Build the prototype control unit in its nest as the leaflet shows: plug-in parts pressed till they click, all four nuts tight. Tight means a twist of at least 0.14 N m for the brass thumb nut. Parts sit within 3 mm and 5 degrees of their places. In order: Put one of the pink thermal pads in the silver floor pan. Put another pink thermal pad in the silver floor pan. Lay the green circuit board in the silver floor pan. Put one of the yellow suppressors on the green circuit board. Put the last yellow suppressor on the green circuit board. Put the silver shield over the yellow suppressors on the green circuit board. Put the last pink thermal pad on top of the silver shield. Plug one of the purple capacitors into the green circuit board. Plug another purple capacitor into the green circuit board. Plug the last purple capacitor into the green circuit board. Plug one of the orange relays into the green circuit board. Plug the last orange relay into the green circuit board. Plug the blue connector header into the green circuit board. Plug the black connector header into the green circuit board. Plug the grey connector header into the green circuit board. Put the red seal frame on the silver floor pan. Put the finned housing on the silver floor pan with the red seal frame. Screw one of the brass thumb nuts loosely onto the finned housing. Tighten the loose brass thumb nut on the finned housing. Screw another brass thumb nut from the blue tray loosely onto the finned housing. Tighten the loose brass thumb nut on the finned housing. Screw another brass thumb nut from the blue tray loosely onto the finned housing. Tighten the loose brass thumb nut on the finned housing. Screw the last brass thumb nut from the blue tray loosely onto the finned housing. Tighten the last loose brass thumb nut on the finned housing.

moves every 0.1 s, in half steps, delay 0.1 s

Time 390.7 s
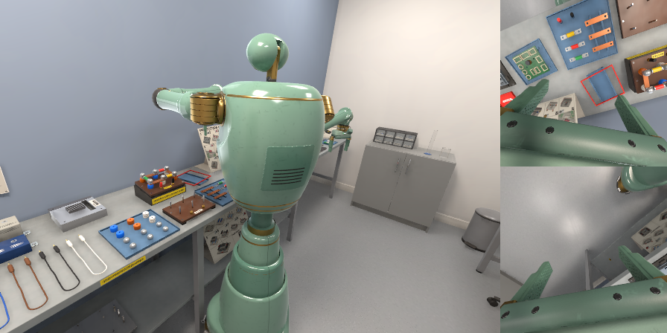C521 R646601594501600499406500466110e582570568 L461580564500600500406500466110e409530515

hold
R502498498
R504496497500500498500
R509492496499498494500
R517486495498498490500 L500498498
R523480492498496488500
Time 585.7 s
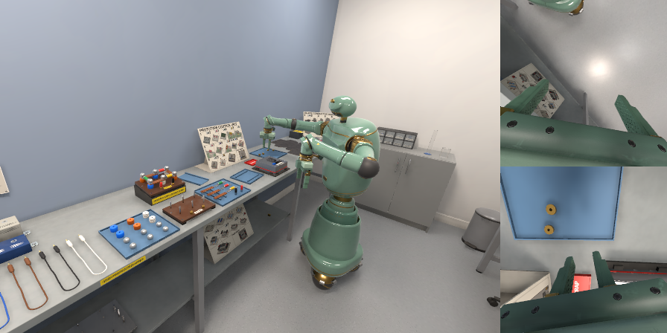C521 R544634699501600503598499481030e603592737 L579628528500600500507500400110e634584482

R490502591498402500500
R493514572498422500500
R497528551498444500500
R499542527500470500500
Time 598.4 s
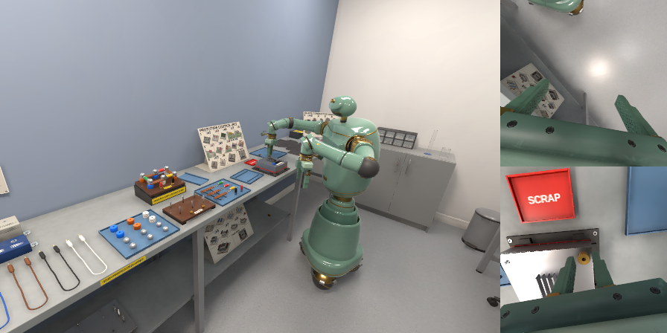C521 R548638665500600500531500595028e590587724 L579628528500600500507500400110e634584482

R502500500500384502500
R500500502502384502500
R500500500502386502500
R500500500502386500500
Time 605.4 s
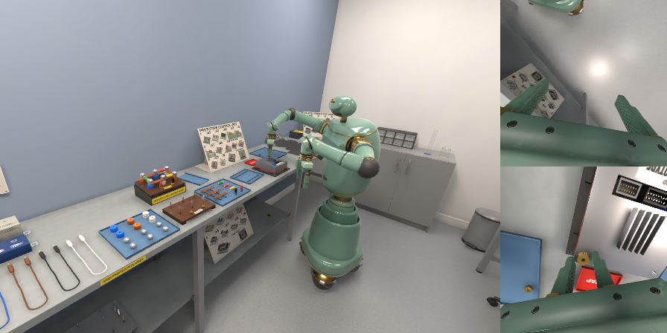C521 R548638665499600500503500400028e590569722 L579628528500600500507500400110e634584482

R502500500502384500500e499524506
R500500500502386500500
R500500500502386500500
R502498500502386500500
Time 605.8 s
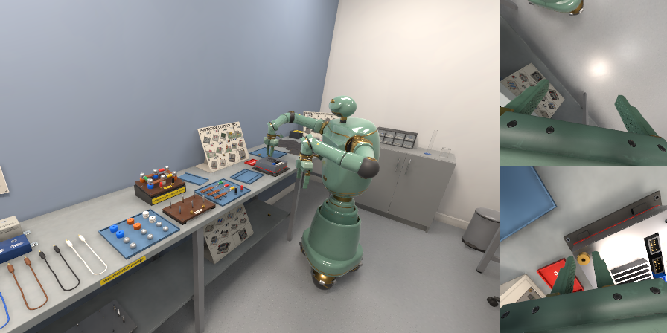C521 R548638665499600500578501437028e590574723 L579628528500600500507500400110e634584482

R502498500502384500500
R500500500502384500500
R500500500500386500500
R500500500500384500500
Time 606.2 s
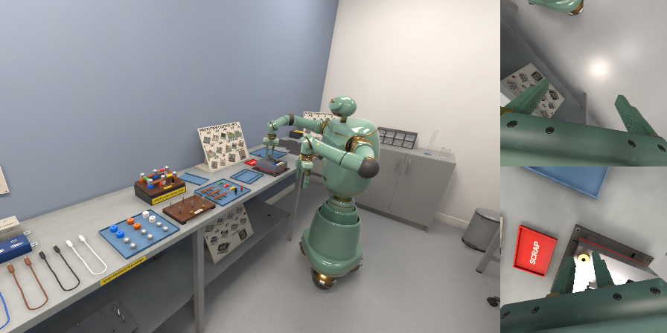C521 R548638665500600500598500518028e590580724 L579628528500600500507500400110e634584482

R502500500502384502500e500518502
R502500500502386502500
R502498500502386502500
R500498502502386500500
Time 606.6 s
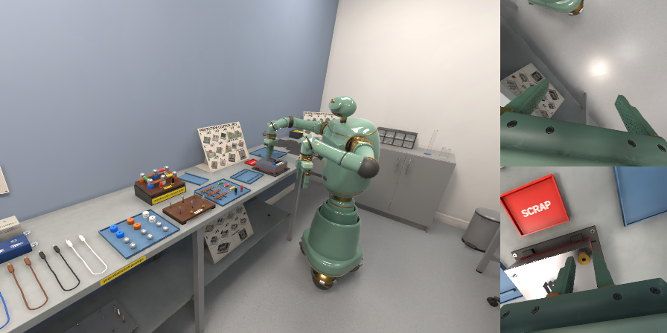C521 R548638665499600500551500586028e590585724 L579628528500600500507500400110e634584482

R500500502502384500500
R500500500500386500500
R502500500500386502500
R502500500502386502500
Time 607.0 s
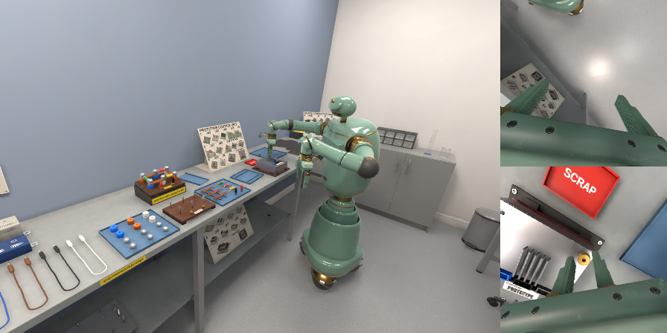C521 R548638665499600500468500595028e590591724 L579628528500600500507500400110e634584482

R502500500502386500500
R500500500502384500500
R500500500502384500500
R502500500502384502500
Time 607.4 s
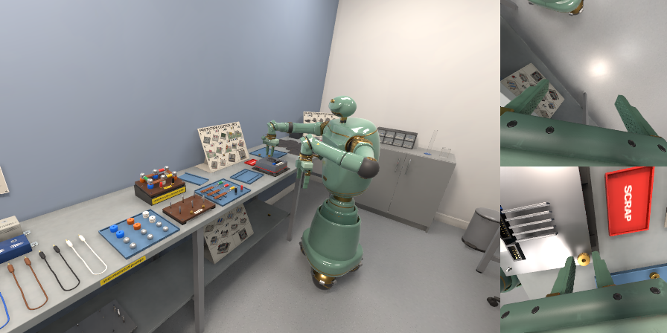C521 R548639665500600500408499538028e590596722 L579628528500600500507500400110e634584482

R502502500500398502500
R500502500500416500500e502538487
R500500500502444500500e501544482
R500500500500476500500
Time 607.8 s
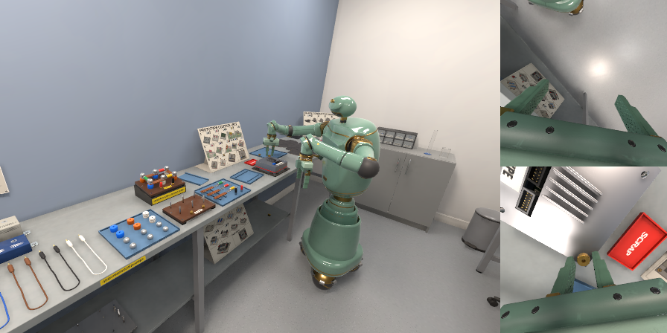C521 R548639665499600500403499477028e590604720 L579628528500600500507500400110e634584482

hold
hold
R502500500502500500472
hold
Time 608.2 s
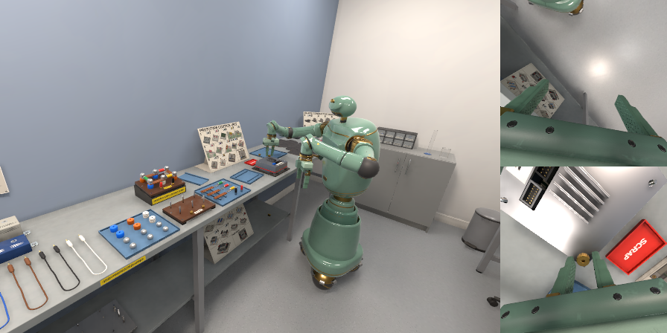C521 R548639665499600500403499475019e590605719 L579628528500600500507500400110e634584482

hold
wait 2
R502498500498522500500
R502498500498554500500
R502498500498584500500
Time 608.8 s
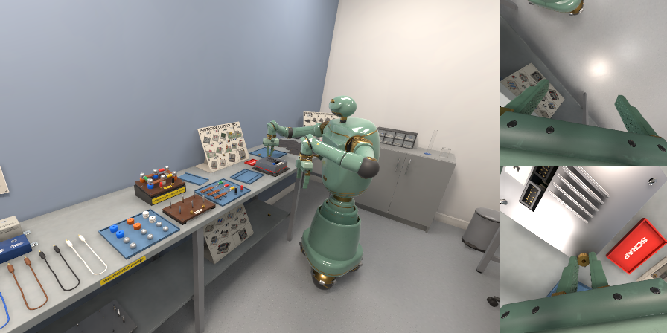C521 R548639665499600500401499486018e590603720 L579628528500600500507500400110e634584482

R502498500500602500500
R502498500498612500500
R502498500498616500500
R502498500498616498500
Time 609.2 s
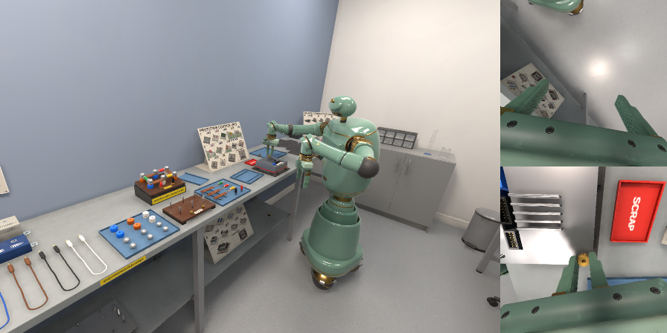C521 R548639665499600500419499559018e590597722 L579628528500600500507500400110e634584482

R502498500498616498500
R502498500498616500500
R502498500498616500500e498480502
R502498498498614500500
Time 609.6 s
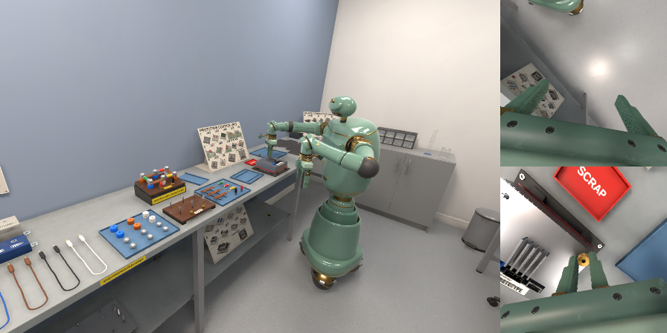C521 R548639665499600500492499600018e590591723 L579628528500600500507500400110e634584482

R502498498498616498500
R502500498496614501500
R502500498496616501500
R502500498498616500500
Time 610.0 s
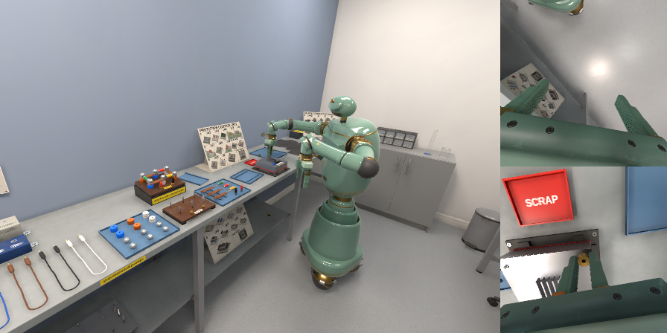C521 R548639665499600501570500572018e590586724 L579628528500600500507500400110e634584482

R502500498498616500500
R502500498498616500500
R502500498496616501500
R502500498496616501500
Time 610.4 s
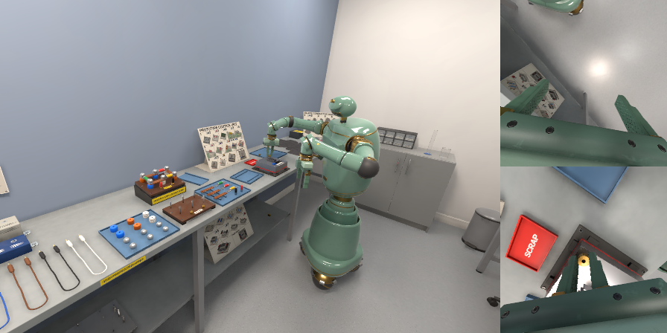C521 R548639665499600501600501493018e590581724 L579628528500600500507500400110e634584482

R500500498498616500500
R500500498498614500500
R500500498498616500500
R500500498498616500500
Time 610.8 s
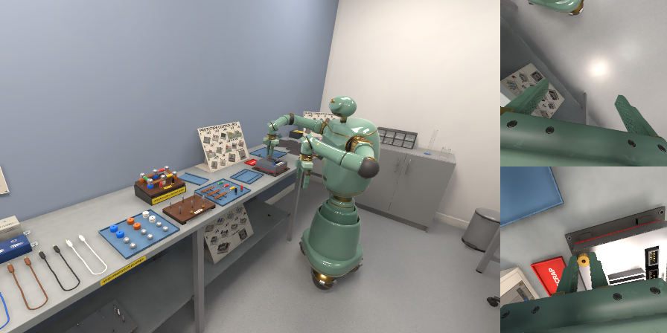C521 R548639665499600501560501420018e590575723 L579628528500600500507500400110e634584482

R500500498496616501500
R500500498496616501500
R500500498496616501500
R500500500498616500500
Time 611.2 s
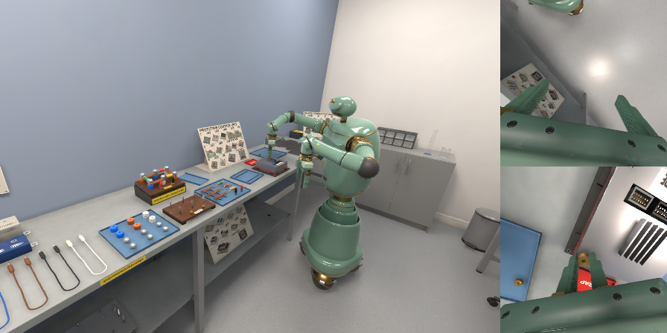C521 R548639665499600501477500403018e590570722 L579628528500600500507500400110e634584482

R500500500498616500500
R500500500498608500500
R500500500498594500500
R500500500498564502500
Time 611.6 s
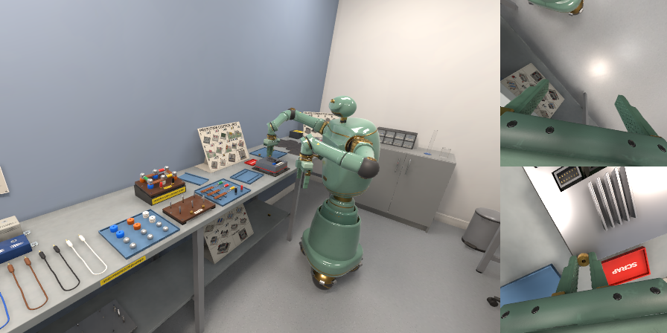C521 R548639665500600501414500449018e590565720 L579628528500600500507500400110e634584482

R500500500498528502500
hold
hold
R500500502500524500500
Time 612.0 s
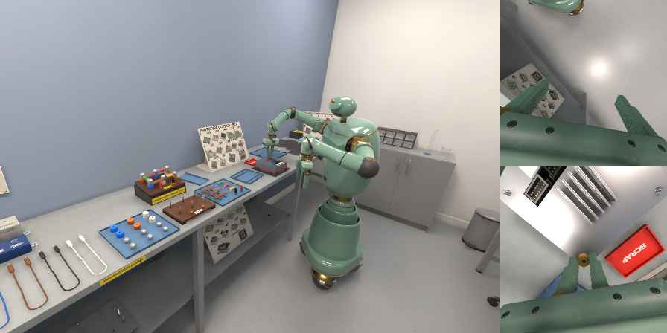C521 R548639665499600500406499467018e590564720 L579628528500600500507500400110e634584482

R500500502500546500500
R500500500500554500500
R502500498498550500500e504452477
R502498500498532500500
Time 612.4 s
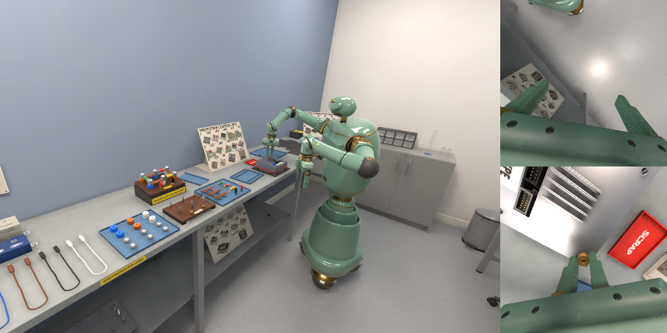C521 R548639665500600500400500497019e591559718 L579628528500600500507500400110e634584482

Re504472487
R500498502
hold
R500498500502500502515
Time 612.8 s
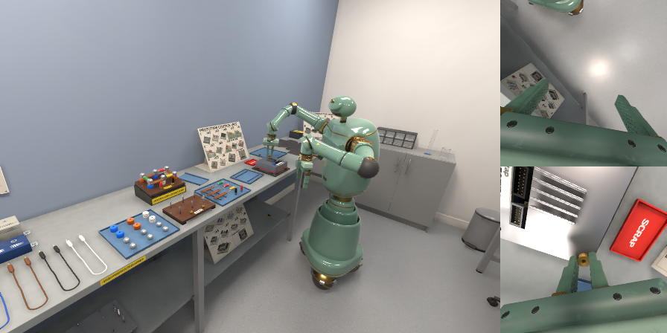C521 R548639665500600499400500506018e591555716 L579628528500600500507500400110e634584482

R500498500502500502510
R500498500500500500500
hold
hold
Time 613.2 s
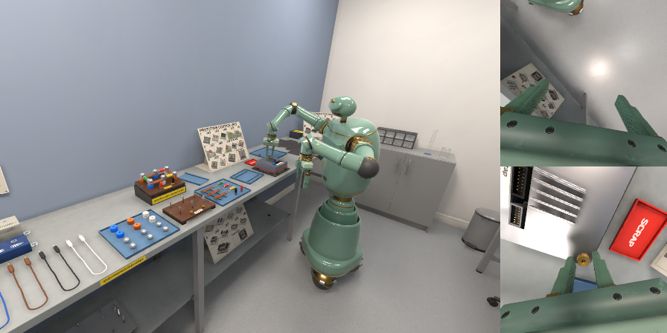C521 R548639665499600500400499506028e591555716 L579628528500600500507500400110e634584482

R502494500
R502488502
R503482504500498500500
R501478506500492500505
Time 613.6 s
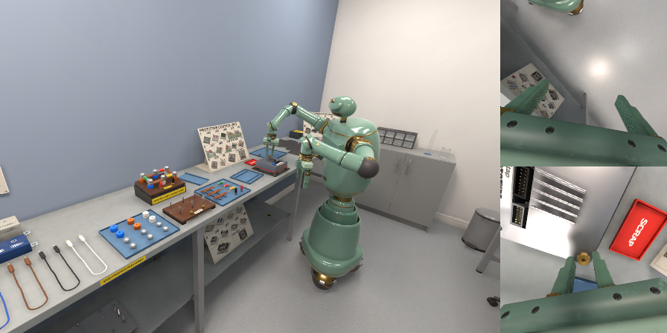C521 R548638665499600500400499506028e592554716 L579628528500600500507500400110e634584482

R502482520500474500500
R503490540500454500500
R505496562500430500497
R506498576502412500500
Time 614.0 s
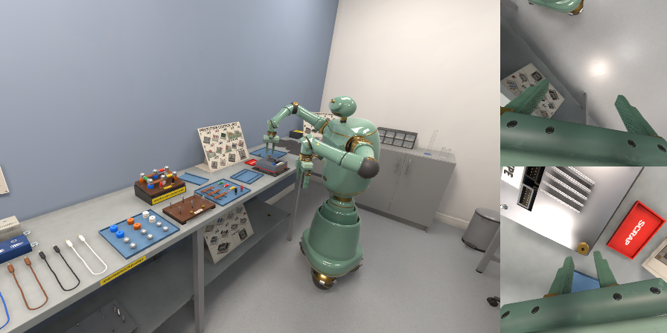C521 R549634671499600500402499481033e596557724 L579628528500600500507500400110e634584482

R505500584502402500500
R506500588502398500500
R506498588502398500500
R506500588502396500500
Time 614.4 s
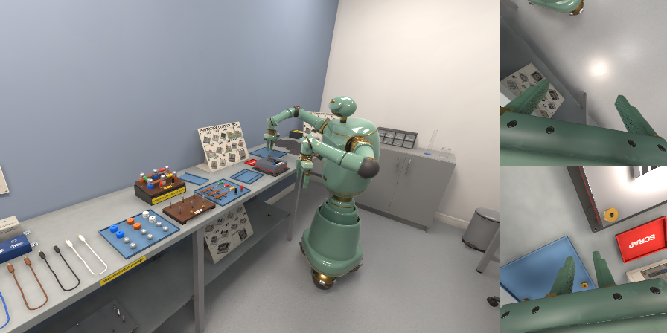C521 R550634689499600499440499420030e605566737 L579628528500600500507500400110e634584482

R506500586502398500500
R504500589502398500500
R504498589502396500500
R506500588502396500500
